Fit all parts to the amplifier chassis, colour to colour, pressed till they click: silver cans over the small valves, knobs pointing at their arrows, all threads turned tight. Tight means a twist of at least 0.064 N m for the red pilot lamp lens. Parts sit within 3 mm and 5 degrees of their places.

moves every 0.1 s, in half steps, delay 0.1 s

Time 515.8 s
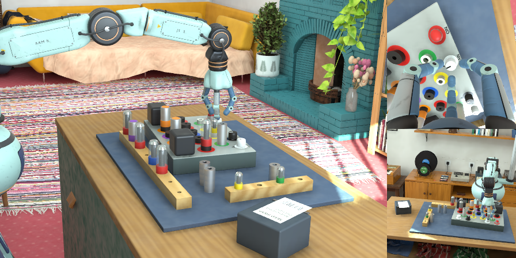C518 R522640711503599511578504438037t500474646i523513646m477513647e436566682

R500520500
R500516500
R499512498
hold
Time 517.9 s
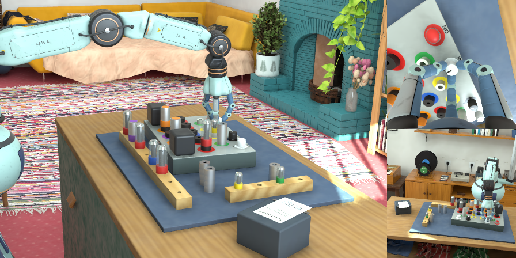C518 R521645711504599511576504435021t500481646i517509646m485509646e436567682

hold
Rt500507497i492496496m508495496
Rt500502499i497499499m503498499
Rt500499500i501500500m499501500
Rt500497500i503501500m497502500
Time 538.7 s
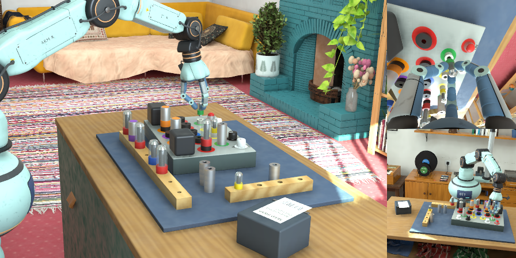C518 R507635716518598500598482495015t500485646i514508647m486508647e433550659

R501510502
R501510502
R500510500
R500510500
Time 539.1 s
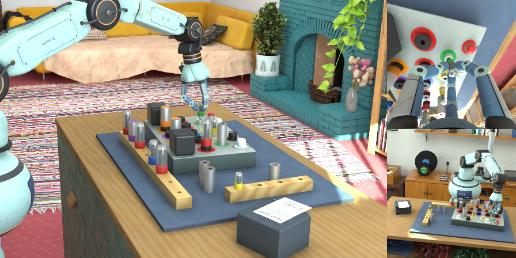C518 R507637716517599500598483495015t500485646i514507647m486508647e434552660

R500510500
R500508500
R500508500
R500508500
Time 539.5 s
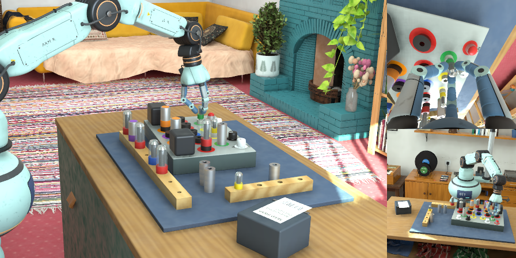C518 R507639716517599500598483495015t500485646i514507647m486508647e434553660

R498508501i485494492m514493492
hold
R501500502
hold
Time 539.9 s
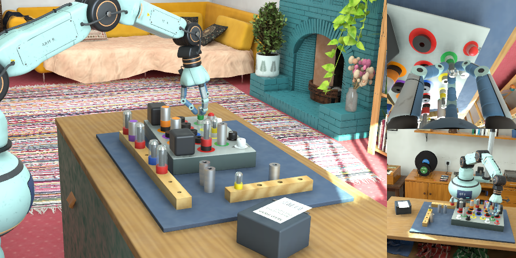C518 R507640716517598500598483495015t500485645i514508646m486508646e434553660

R500502500
hold
hold
hold
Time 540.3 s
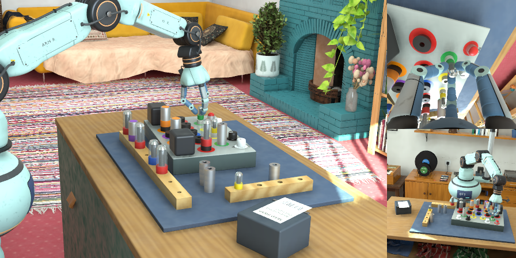C518 R507640716517599500598483495015t500485645i513508646m486508646e434553660

Rt500511495i483491491m517491491
R500504500t500520488i472485480m528485480
R500508500t500530479i461478464m539478465
R501512502t500531478i460478462m540478463
R501516502
R500520500
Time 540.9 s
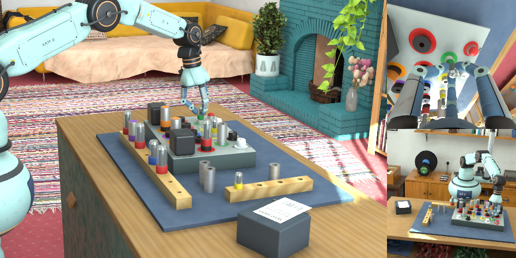C518 R507640716517598500598483495013t500487644i513508646m487508646e434553660

R501524502i461477462
R501528502i461476462m539477463
R501530502
R501534502
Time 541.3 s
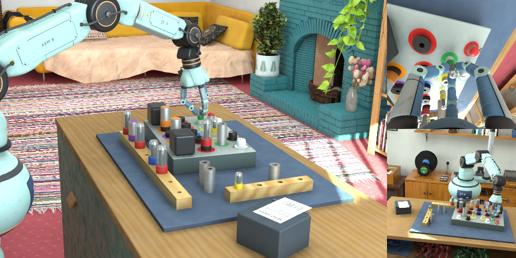C518 R507640716518598500598482495013t500487644i513509646m487508646e434553660

R501538502
R501542502
R501546502
R502550503
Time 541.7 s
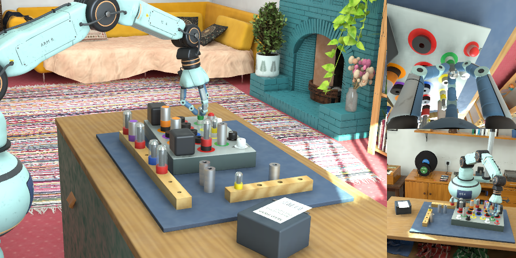C518 R507641716519598501598481495013t500488643i512509645m487509645e434553660

R505504504498500501500
R504504502
hold
Ri462477463
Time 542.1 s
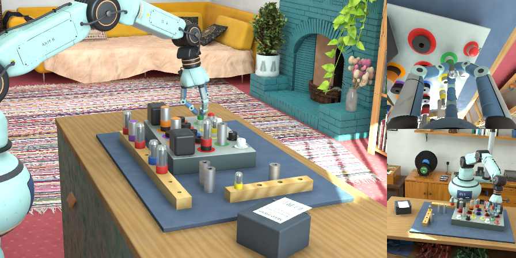C518 R507640716519598500598481495013t500487644i512508645m486508645e434553660

hold
hold
R501504502500500503500
R501502502
R501500502
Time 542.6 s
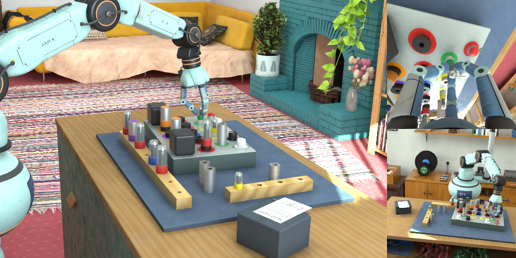C518 R507640716518598500598482495013t500487644i512508646m486508645e434553660

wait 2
Rt500517491i477487485m523487485
Rt500501500i499500500m501500500
Rt500498500i502501500m499501500
Rt500496500i503502500m497502500
Rt500491500i508504500m493504500
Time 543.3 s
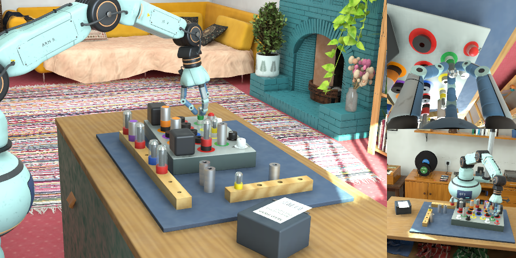C518 R507640716517598500598483495017t500484645i514509646m484509646e434553660

R500502500t500489501i509504500m492505500
Rt500493501i506503500m495504500
Rm498502500
Rt500500501
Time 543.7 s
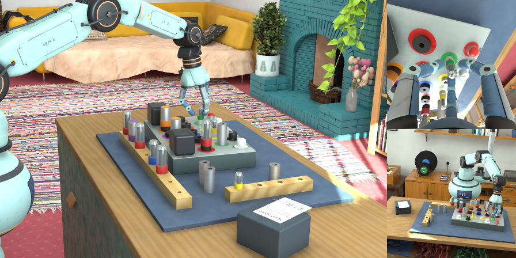C518 R507640716517598500598483495036t500474646i522513646m477513646e434553660

hold
R500488500
R500466500
R502442489
R504426469
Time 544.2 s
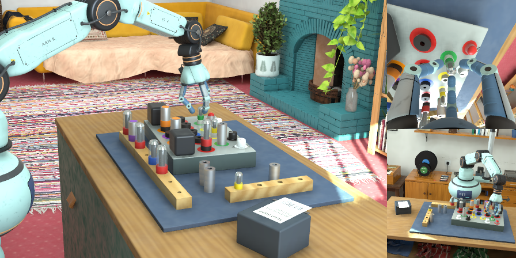C518 R507637716517598500598483495036t500474647i522513646m477514646e434552660

R508430441500502503500
R514448415
R519470398499500506500
R518484394499500506500
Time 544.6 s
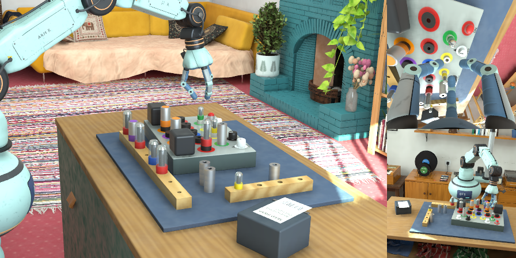C518 R509623704517599500598483495036t500474647i522513646m477514646e432539652

R520492393499500506500
R520496393499500506500
R520500390499500506500
R519502391499502506500
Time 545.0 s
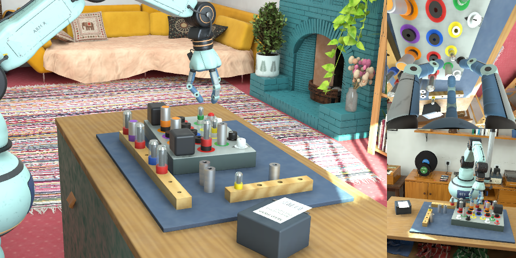C518 R514620681513599500599487495036t500474647i522513646m477514646e433531639

R519500391
R520500393498500504500
R520498393499500506500
R520500393499500506500
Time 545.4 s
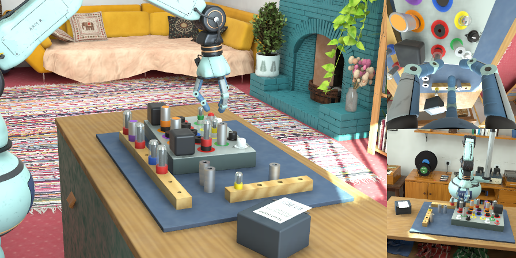C518 R518620656509600500599491494036t500474647i522513646m477514646e435527628

R520500390499500506500
R520500393
R520500393498502504500
R520502393499502506500
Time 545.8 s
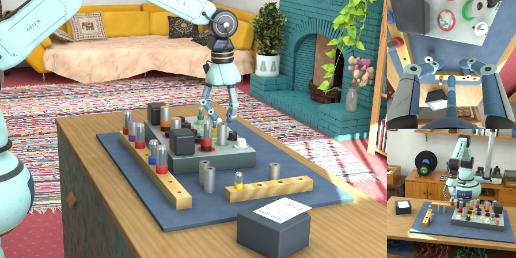C518 R522620632506600500600494495036t500474647i522513646m477514646e438526617

R518510394499500506500
R520518393
R518536404500500503500
R516558421500502503500
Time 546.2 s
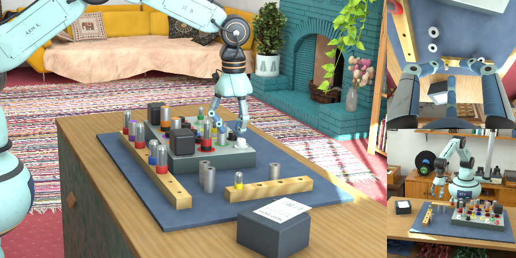C518 R527622609502600500600498494036t500474647i522513646m477514646e442530607

R511566444
R506558471498500501500
R501542492
R502524499
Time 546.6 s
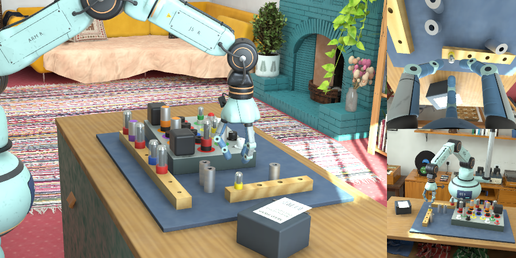C518 R529635596500600500600500494036t500474647i522513646m477514646e448538601

R500512500
R500504500
hold
hold
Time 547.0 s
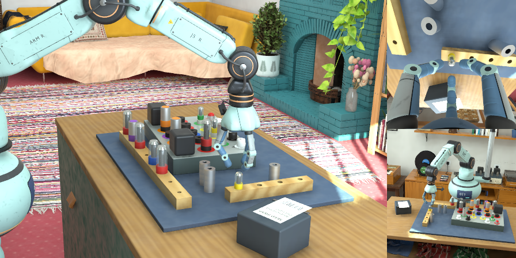C518 R529638596500600500600500494036t500474647i522513646m477514646e449540601

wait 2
R500508500
R500516500
R498524501501498502500
R498530501
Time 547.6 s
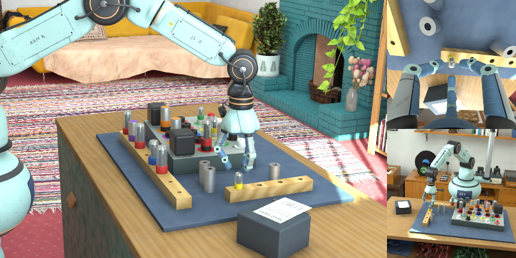C518 R529641596500600500600500494036t500474647i522513646m477514646e449540601

R500530500
R500526500
R500518500
R500510500
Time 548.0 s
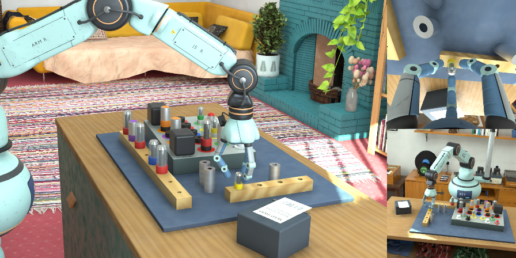C518 R529646596500600500600500494036t500474647i522513646m477514646e451543601

hold
R500502500
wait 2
Rt500505500i496498500m503498500
hold
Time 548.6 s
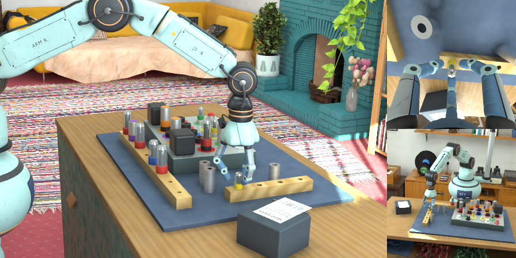C518 R529648596500600500600500494036t500474647i522513646m477514646e451544601

Rt500505500i496498500m504498500
Rt500505500i496497500m504498500
Rt500505500m504498500
Rt500505500i496497500m504498500
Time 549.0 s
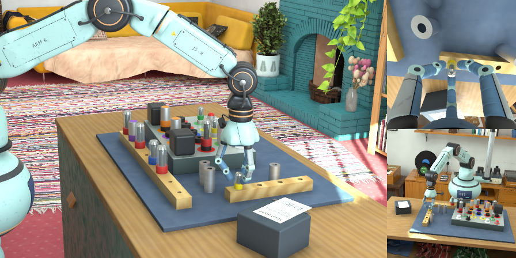C518 R529648596500600500600500494026t500480647i518511646m481511646e451544601

Rt500505500i496498500m504497500
Rt500505500i496498500m504497500
Rt500501500i499500500m500499500
Rt500512494i486492492m514491492
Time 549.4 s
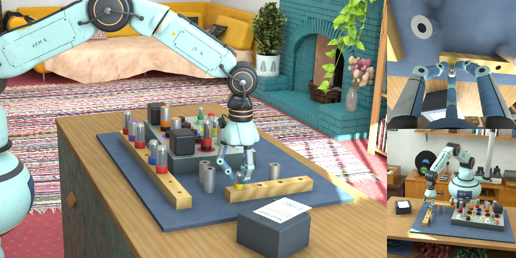C518 R529648596500600500600500494018t500485647i515509647m484510647e451544601

Rt500523486i473484480m528483480
Rt500530479i465479469m536479469
R500496500t500527482i469481474m533481473
R500478500t500521487i475485481m527484480
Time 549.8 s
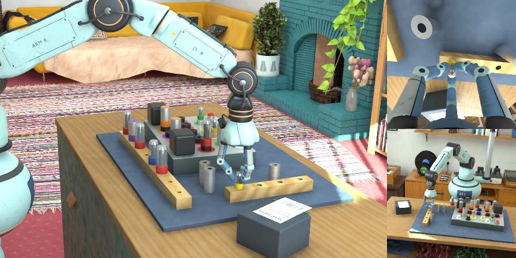C518 R529648596500600500600500494013t500487646i513507645m486509646e451544601

R500454503t500520488i476486482m526484481
R497430520
R493418540
R488426564
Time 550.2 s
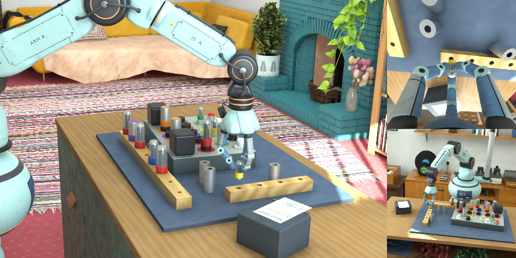C518 R529638597500600500600500494014t500487646i513508645m485509646e449539602

R486442585
R486460598
R485474604500502500500
R485482606
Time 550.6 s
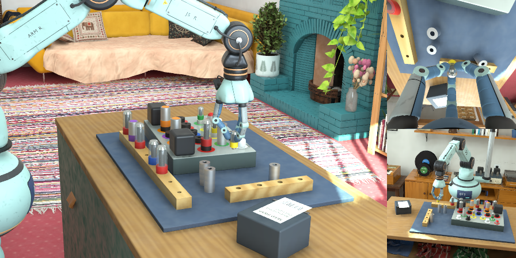C518 R526626612500600500600500494014t500487646i513508645m485509646e444532610

R483488605
R483490605
R483490608
R483490608
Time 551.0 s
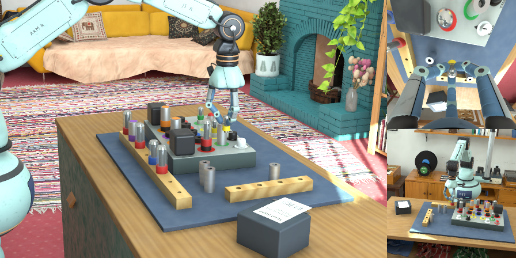C518 R522622638500600500600500494014t500487646i513508645m485509646e441531620

R483490608
R485488606
R485488606
R485492604
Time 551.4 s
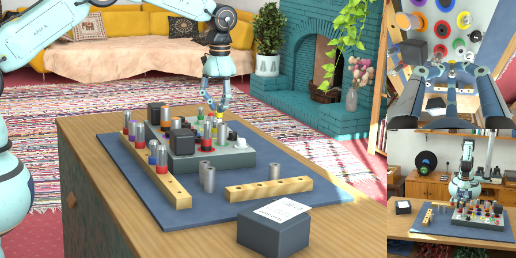C518 R518619662500600500600500494014t500487646i513508645m485509646e440534631

R485496606
R485508606
R484522602
R488546584
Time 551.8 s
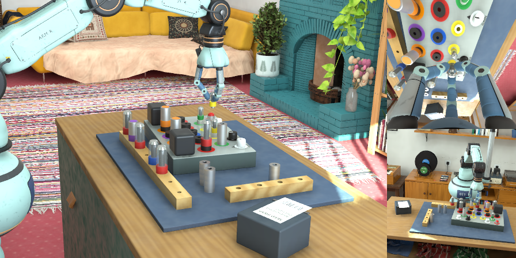C518 R515618682500600499600500494014t500487646i513508645m485509646e440542643

R492564563i475486483
R496562535t500523486i472484479m530483477
R500550513t500520488i476486483m527484481
R500530503
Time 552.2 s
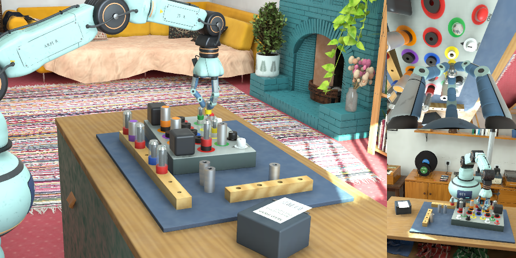C518 R513631699499600499600500494014t500487646i513508645m486509646e441554651

R500518500
R500508500
hold
hold
